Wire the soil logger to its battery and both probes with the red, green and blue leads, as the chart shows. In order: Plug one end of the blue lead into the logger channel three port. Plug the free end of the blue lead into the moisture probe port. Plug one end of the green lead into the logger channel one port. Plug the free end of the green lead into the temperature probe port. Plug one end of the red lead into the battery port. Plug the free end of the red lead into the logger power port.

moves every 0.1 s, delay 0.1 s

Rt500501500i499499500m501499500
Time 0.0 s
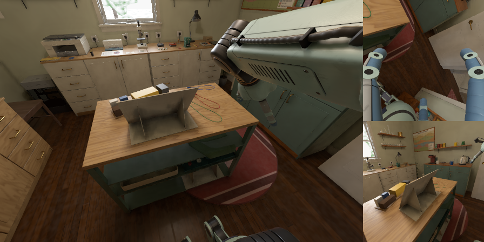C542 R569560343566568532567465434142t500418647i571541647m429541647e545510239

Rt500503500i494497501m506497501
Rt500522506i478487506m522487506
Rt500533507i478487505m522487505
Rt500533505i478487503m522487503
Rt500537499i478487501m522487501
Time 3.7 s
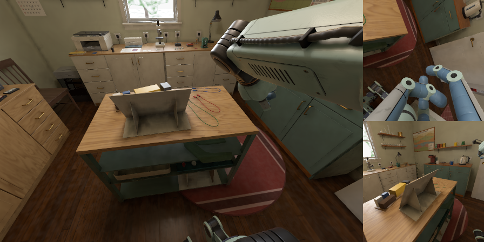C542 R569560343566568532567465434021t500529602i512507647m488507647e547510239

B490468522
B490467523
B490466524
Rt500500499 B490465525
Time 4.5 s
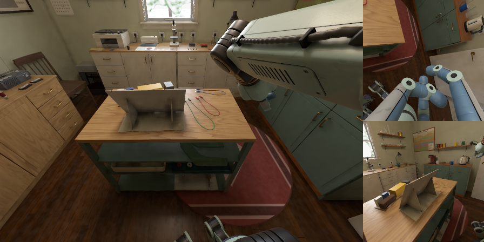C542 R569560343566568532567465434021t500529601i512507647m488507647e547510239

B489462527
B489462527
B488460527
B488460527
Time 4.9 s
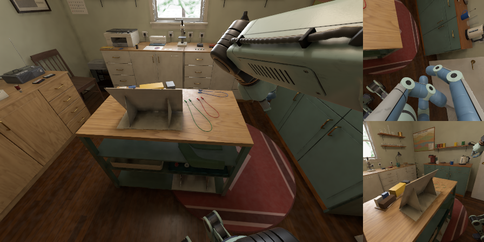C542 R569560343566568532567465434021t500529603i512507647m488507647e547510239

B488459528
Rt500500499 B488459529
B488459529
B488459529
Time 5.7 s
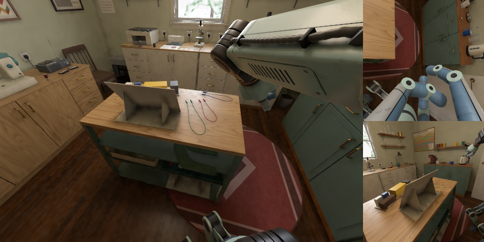C542 R569560343566568532567465434022t500529603i512507647m488507647e547510239

B488458529
B488458528
Rt500500499 B487459528
B487459529
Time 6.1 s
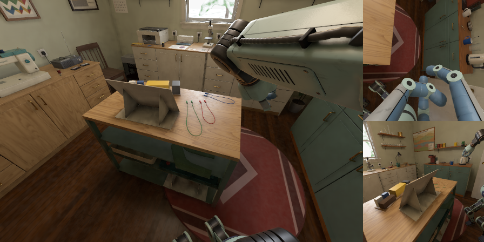C542 R569560343566568532567465434021t500529603i512507647m488507647e547510239

B488460528
B489460528
Rt500500501 B489460528
B488460528
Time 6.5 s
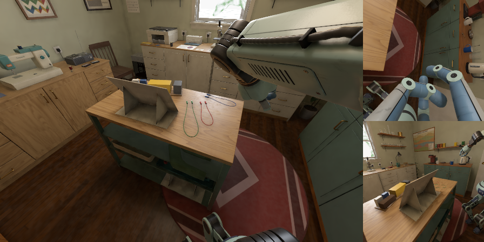C542 R569560343566568532567465434021t500529602i512507647m488507647e547510239

B488461526
B489462526
B489462526
B489463526
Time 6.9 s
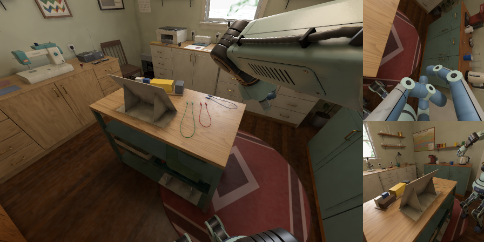C542 R569560343566568532567465434021t500529603i512507647m488507647e547510239

Rt500500499 B489464525
B489465525
B490466524
B490466523
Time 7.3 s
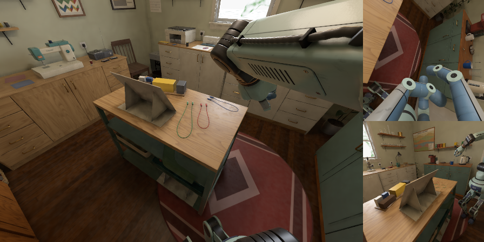C542 R569560343566568532567465434021t500529602i512507647m488507647e547510239

B490467523
B491468523
B491469522
B491470520
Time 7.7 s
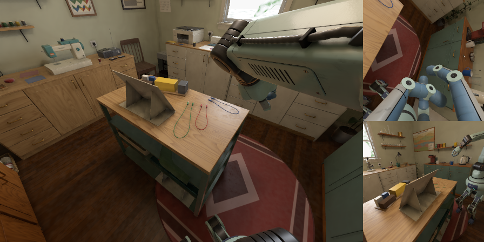C542 R569560343566568532567465434022t500529602i512507647m488507647e547510239

B491472519
B492473519
Rt500500499 B492474518
B492475518
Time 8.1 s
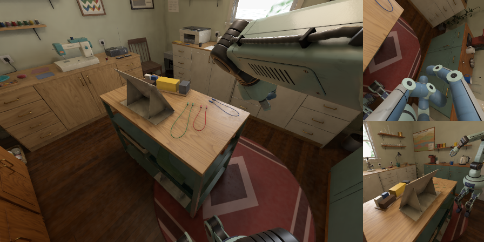C542 R569560343566568532567465434021t500529602i512507647m488507647e546510239

Rt500499500 B493476517
Rt500500501 B493477516
B493478515
Rt500500501 B494480514
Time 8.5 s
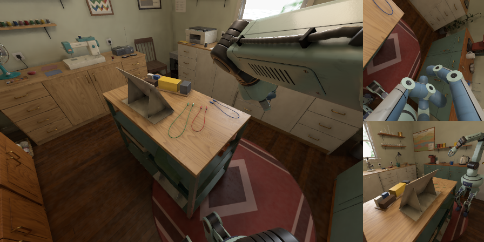C542 R569560343566568532567465434021t500528602i512507647m488507647e546510239

B494481513
B495483512
B495484511
Rt500500499 B496486510
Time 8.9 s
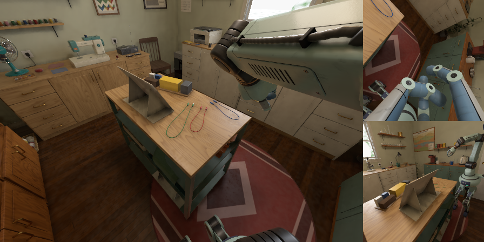C542 R569560343566568532567465434021t500528603i512507647m488507647e546510239

B496487509
B496489508
B497490507
Rt500500501 B497491506
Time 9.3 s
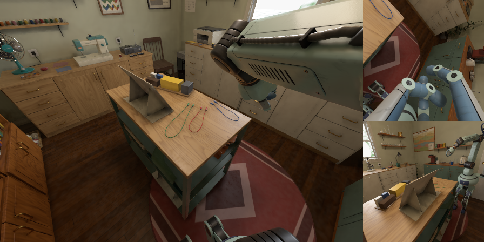C542 R569560343566568532567465434021t500528602i512507647m488507647e545510239

B498493505
B498495503
B499496502
B499498502
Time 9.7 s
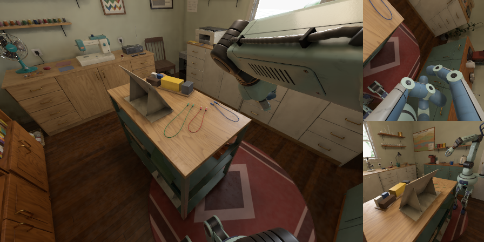C542 R569560343566568532567465434021t500528602i512507647m488507647e545510239

hold
Rt500500499 B500499501
B500497501
B500496502
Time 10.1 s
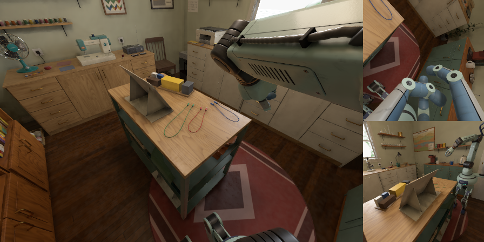C542 R569560343566568532567465434021t500528602i512507647m488507647e545510239

B499494503
Rt500500501 B499492504
B499491504
B499489505
